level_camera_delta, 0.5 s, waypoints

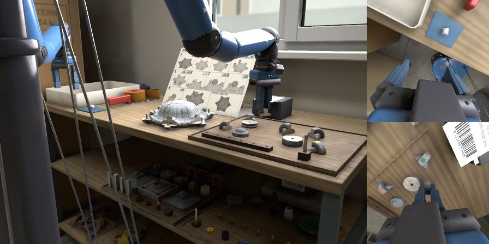R 273 219 1040, 0 100 0, 91 0 40, 17. L -491 175 1285, 0 100 0, 90 0 -44, 94. Base. Camera 296, 0 25 97, 100 1 0

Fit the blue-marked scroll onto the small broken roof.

R447492546500574500490 L500500500 B500500500
